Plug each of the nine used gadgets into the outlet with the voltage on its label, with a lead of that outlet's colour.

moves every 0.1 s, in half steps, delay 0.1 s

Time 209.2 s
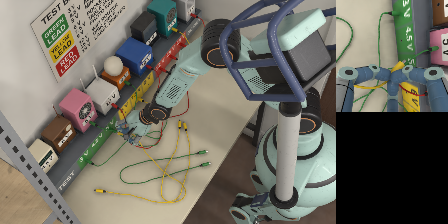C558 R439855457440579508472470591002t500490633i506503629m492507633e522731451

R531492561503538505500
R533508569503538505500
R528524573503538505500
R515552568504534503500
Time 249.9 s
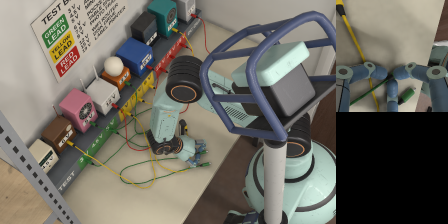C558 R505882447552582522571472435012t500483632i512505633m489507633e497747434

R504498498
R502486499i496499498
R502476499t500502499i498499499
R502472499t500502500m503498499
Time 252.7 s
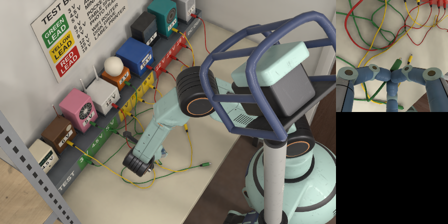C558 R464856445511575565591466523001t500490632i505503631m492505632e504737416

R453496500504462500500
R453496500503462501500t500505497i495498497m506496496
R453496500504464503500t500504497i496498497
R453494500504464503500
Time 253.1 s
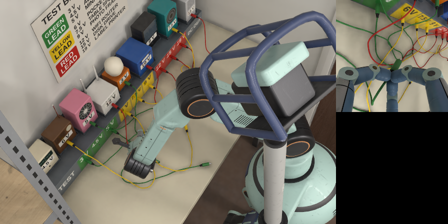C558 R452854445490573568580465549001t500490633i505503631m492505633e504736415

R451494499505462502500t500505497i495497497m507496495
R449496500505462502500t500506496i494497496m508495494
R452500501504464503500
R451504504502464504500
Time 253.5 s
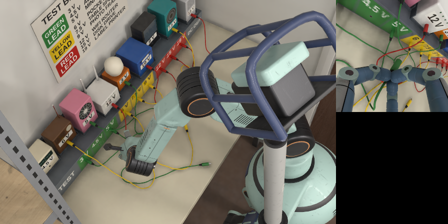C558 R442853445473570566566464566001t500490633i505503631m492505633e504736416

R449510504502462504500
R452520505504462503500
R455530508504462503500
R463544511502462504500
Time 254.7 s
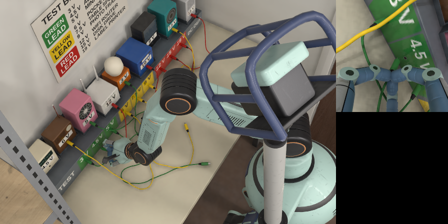C558 R420876450434565538515462591000t500491633i505502632m493504632e492754429

hold
hold
hold
hold
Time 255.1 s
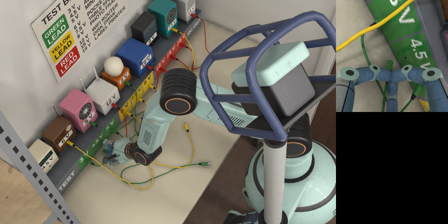C558 R420876450434565538515462591000t500491633i505503632m493504633e491754429

hold
hold
hold
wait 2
R500498500502504504500
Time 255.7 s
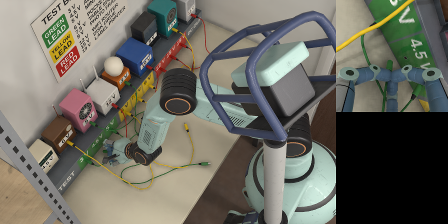C558 R420876450434565538515462591000t500491633i505503632m493504633e492754429

R500494500506510508500
R499492498507514510500
R499492498507514510500
R500496500505510506500
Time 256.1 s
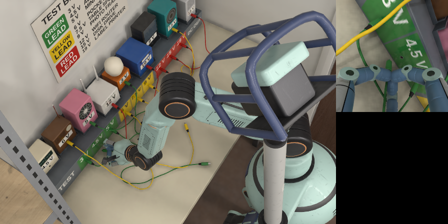C558 R420874450434560545524460588000t500491633i505503632m493504633e491755427

hold
hold
hold
hold
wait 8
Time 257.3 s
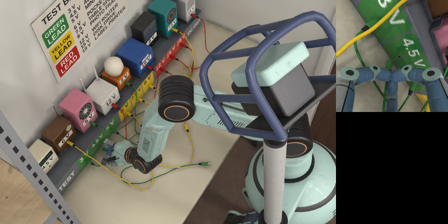C558 R420874450434558548527459587000t500491633i505503632m493504633e490756425

hold
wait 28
R514502491497500499500
R527504483496498497500
R533504480492492488500
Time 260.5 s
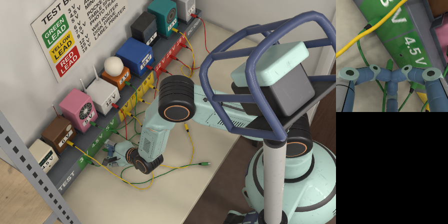C558 R422874449434558547527460587000t500491633i505503632m493504633e490756425

R531504481487486477500
R528504484483486475500i497498498m504497497
R528506484483486475500i496498497m505497497
R528510484485484474500t500504498i495498497m506497496
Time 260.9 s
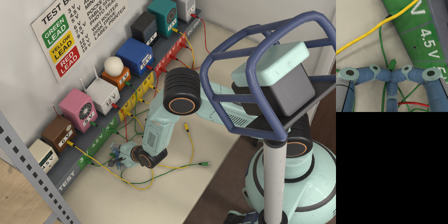C558 R429876445440572535513465593000t500491633i505503632m493504633e494750426

R527516487488486475500t500504497i494497496
R518524491492492484500i495498497
R509526496
R504516498t500500498i499500498m502499497
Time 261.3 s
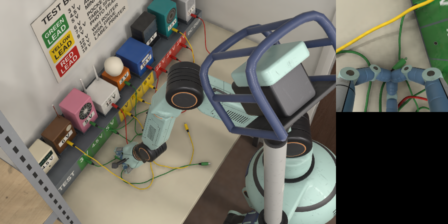C558 R434880442449582525501471596000t500492632i505503632m493504632e496747429

Rt500494500i506504500m495503499
R500500500t500490500i511507501m491505500
Rt500491502m491505501
Rt500495501
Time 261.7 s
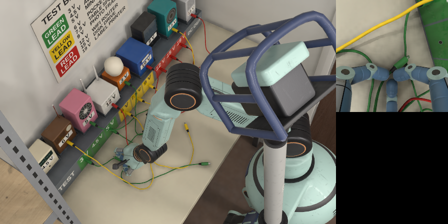C558 R434881442449582525501471596016t500483632i513508632m486508632e495748429

hold
Rt500499500
R502498499
R509484496t500498500
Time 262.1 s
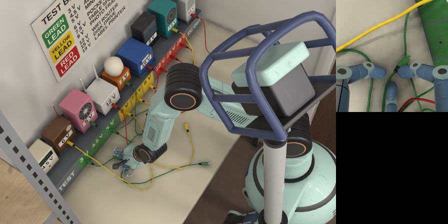C558 R434881442449582525501471596021t500482632i516509633m484509633e495748429

R518470491t500499500
R523462489
R523464487
R514478493
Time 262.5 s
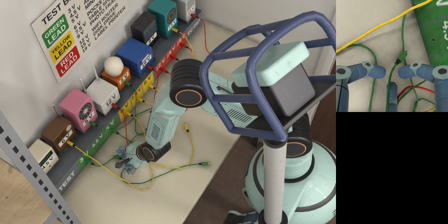C558 R438875440448582525501471596022t500480633i516509633m484509633e499743428

hold
hold
hold
hold
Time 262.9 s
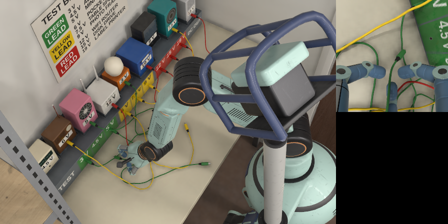C558 R439873439449582525501471596022t500480633i516509633m484509633e501740427

hold
hold
hold
hold
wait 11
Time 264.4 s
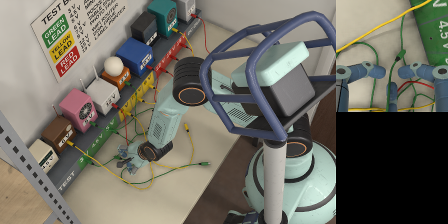C558 R439873439449582525501471596022t500480633i516509633m484509633e501740427

R481508507500496500500
R463516515500490500500
R456520519500488500500
R459520517500490500500
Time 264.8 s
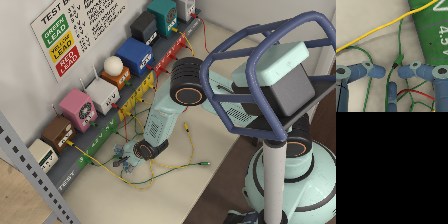C558 R434876441448582523496471596022t500480633i516509633m484509633e499743429

R476524509500494500500
R492526502
R500516500
hold
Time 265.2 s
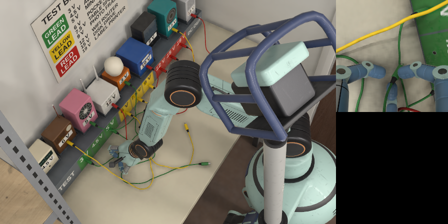C558 R429881443447582521493471595022t500480633i516509633m484509633e495748431

hold
hold
hold
hold
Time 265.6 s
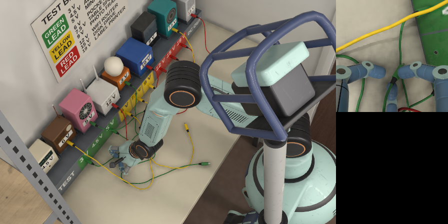C558 R429881443447582521493471595022t500480633i516509633m484509633e495749431

hold
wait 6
R498500505
R498500510
R500500509
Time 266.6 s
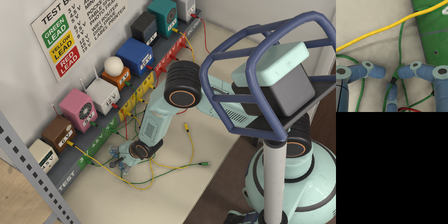C558 R429881443447582521493471595022t500480633i516509633m484509633e495749432

hold
hold
hold
hold
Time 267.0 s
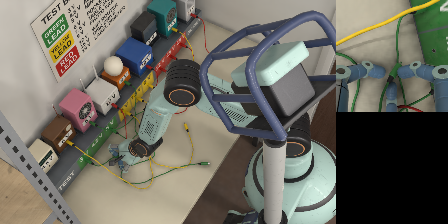C558 R429881444447582521493471595022t500480633i516509633m484509633e495749432

hold
hold
R500504500
R500510500
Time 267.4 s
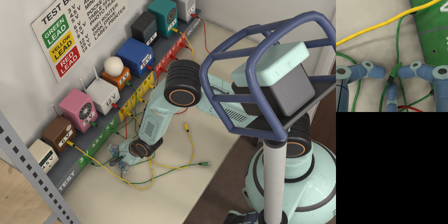C558 R429881444447582521493471595022t500480633i516509633m484509633e495749432

R498508501
hold
Rt500505500i496497500m504498500
hold
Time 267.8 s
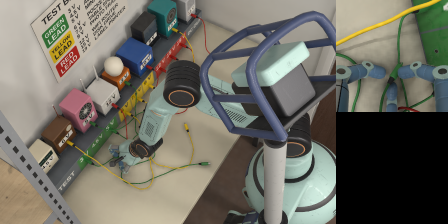C558 R429882444447582521493471596022t500481632i516509633m484509633e495750432

Rt500505500i495497500m504497500
R500502500t500504500i495498500m504497500
Rt500504500i495498500m504497500
Rt500504500i495497500m505497500
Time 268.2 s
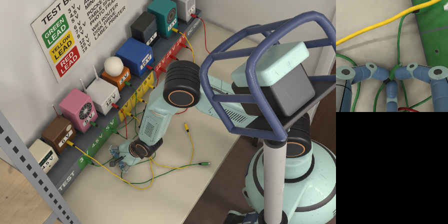C558 R429882444447582521493471596011t500486632i512506633m488507633e494750432

Rt500501499i497498498m503498498
Rt500504497i494496496m507496495
R497498499t500505497
R499486498t500505497i494497497
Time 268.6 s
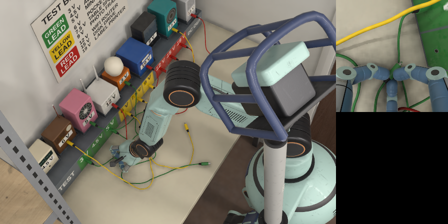C558 R429882444447582521493471595008t500487633i509505632m489507634e495750432

R500476500t500505497m507495495
R500472500t500505497i496498498m507495495
R500470500t500504498i498499499m505496497
R500464500
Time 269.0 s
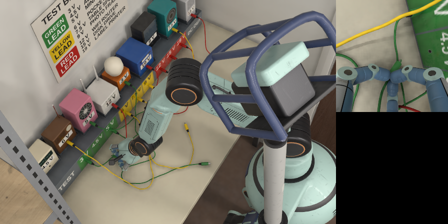C558 R429878444447582521493471595002t500489632i505503630m491506633e497746432

R500470500m505496496
R500484500
hold
hold
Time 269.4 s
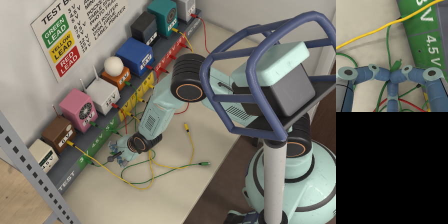C558 R429872444447582521493471595002t500489633i505503630m492506633e500742432

R491508504504510509500
R483514510506522517500
R478514510509526518500i497499499m506495496
R479512508510526517500
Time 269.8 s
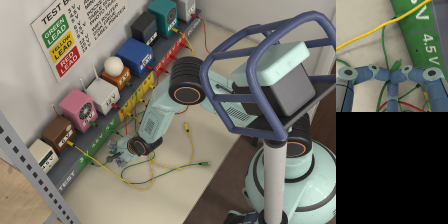C558 R427873446444578527502469595002t500489633i505503630m492506633e498745430

R482512509511526519500t500505497i496498498m507495495
R481510511511524519500i497498498m506495495
R476508514511518513500i496498498m507495495
R476506514505512506500t500506496i495498497m508494494
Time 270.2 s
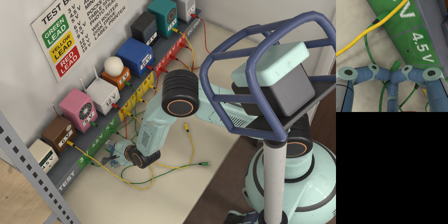C558 R422876449441567545526463589002t500489633i505502630m492506633e491754425

R485502510t500505497i497499498m506495495
R495500504
hold
hold
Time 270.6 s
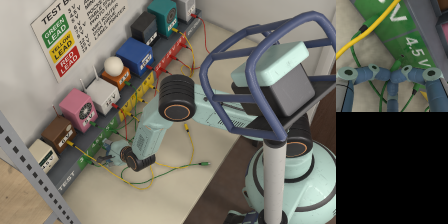C558 R419876451441565548530462588002t500489633i505503631m492506633e490756425

R496498500503500501500
R491496500503502501500
R489500505
R491504509
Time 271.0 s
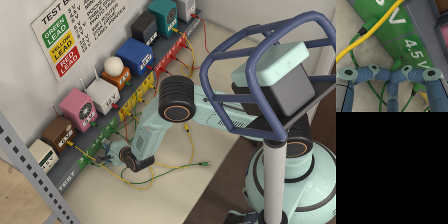C558 R418876451442564550531461587002t500489633i505503631m492506633e490756425

R491502509
R489498505
hold
Ri496498498m507495495
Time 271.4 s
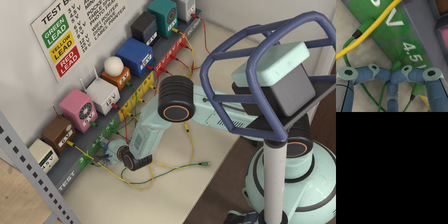C558 R417876452442564550531461587002t500489633i505503630m491506633e490757425

Rt500506496m508494494
Ri495497497
hold
R494500505
R490500507
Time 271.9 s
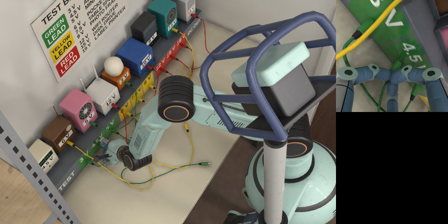C558 R416876452442564550531461587002t500489633i504502630m491506633e490757425

R486500509
R483500510
R485498510
hold
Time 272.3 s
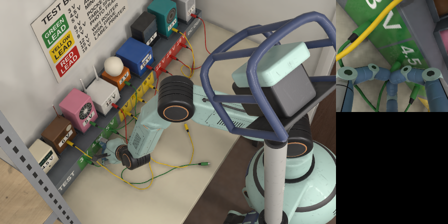C558 R415876453442565549531461587002t500489633i504502630m491505633e489758426

R497500504
R504500498
R505500496
hold
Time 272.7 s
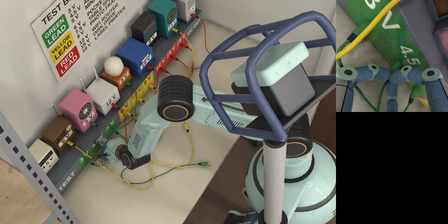C558 R415876453442564550531461587002t500489633i504502630m491506634e489757426

R504500498
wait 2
Rt500507496m509494493
Rt500504496i498499498m506496494
Rt500498499i505503501m499500497
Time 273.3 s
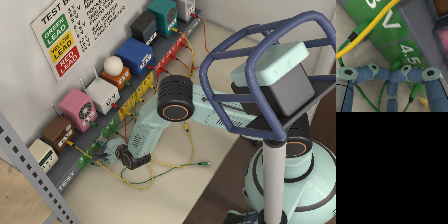C558 R416876453442564550531461587001t500489633i505502631m492506634e489757426

Rt500492500i511507502m493503498
Rt500491501i511507503m491503500
Rt500493500i508505502
Rt500498500m496502501
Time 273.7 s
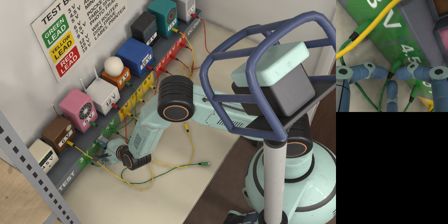C558 R416876453442564550531461587018t500482633i514508633m485508632e489757426

Rm499501500
hold
R501500497
R505500496
R509494496
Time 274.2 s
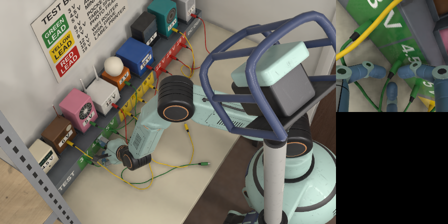C558 R416876452442564550531461587022t500481633i516509633m483510633e490757425

R510486493
R515474489
R523464487
R530454488500506500500
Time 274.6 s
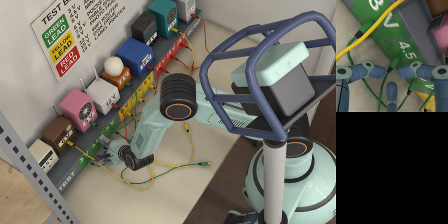C558 R420871450441564549531461587022t500481633i516509633m483510633e493752424

R534450488499514498500
R537452489499522498500
R540456490498532496500
R543464488496536495500
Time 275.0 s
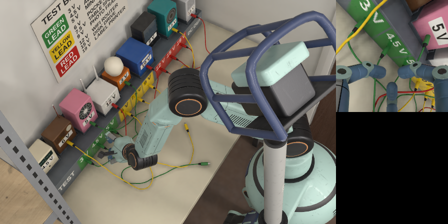C558 R427861448448565556541462583022t500481633i516509633m483510633e497744421

R545470487496538497500
R546478489496538497500
R546486489496536495500
R546492489496538495500
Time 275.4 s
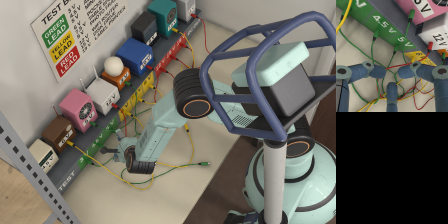C558 R439855445469568566563464568022t500481633i516509633m483510633e502738416

R546498489495538498500
R547504491495538498500
R546506489496536497500
R546506489496536497500
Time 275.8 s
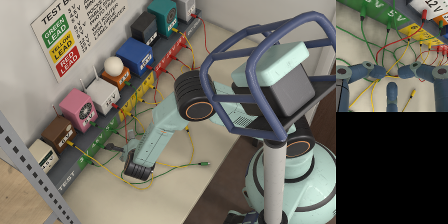C558 R450855443488571569579465550022t500481633i516509633m483510633e503738414

R542506491495536498500
R543506493496538500500
R543506493496538500500
R542506491494536501500
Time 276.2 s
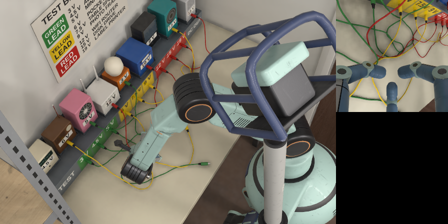C558 R460857441507574567590466527022t500481633i516509633m483510633e502739413

R543506493494536501500
R543506493496536500500
R543506493496536500500
R545508492494536501500
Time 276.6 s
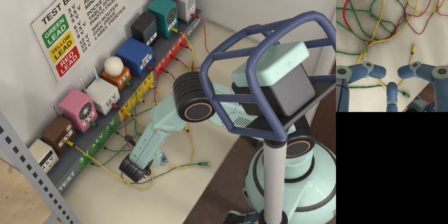C558 R469858439522576561594468506022t500481633i516509633m483510633e502739414

R545506492495536503500
R546506494496536502500
R548508493496536502500
R548508493495536503500
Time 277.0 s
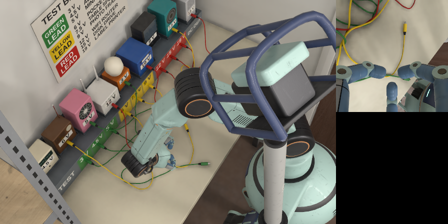C558 R480860437537579549593469479022t500481633i516509633m483510633e503738417

R549508492495538503500
R549510492496536502500
R549516492497536504500
R550526494497536504500
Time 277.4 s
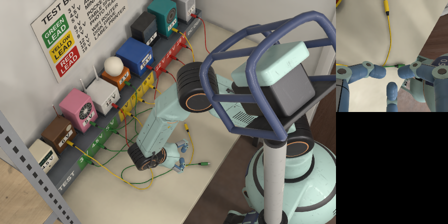C558 R491862434547581535584471455022t500481633i516509633m483510633e504736421

R547534495497536504500
R533542500497530504500
R516546501497520504500
R507534501498510501500
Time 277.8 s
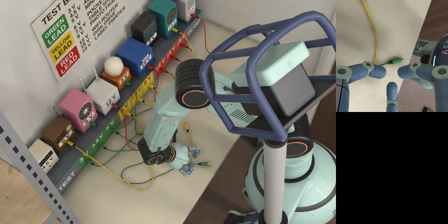C558 R499870434551583524574472439022t500481633i516509633m483510633e502738424

hold
hold
hold
R514510507
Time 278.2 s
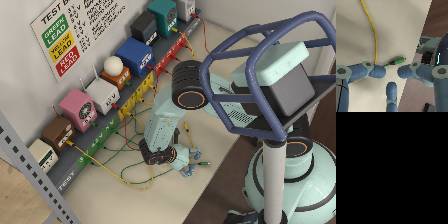C558 R499873434552583522572472437022t500481633i516509633m483510633e500741425

R528520511
R533524513
R530524512
R517526507
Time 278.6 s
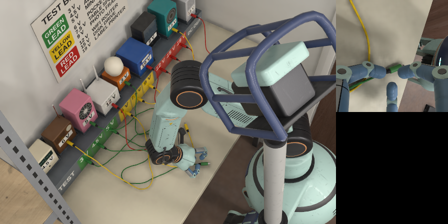C558 R505877436552583522572472437022t500481633i516509633m483510633e499742426

R505528502
R500524500
R500514500
R500508500t500499500
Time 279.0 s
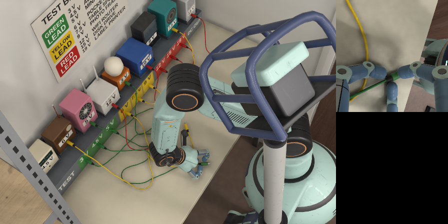C558 R506882437551583523572472437021t500482632i516509633m484510632e496746427

R502508499t500505500i495497499m504497500
hold
hold
Rt500499500i496498500m504496500
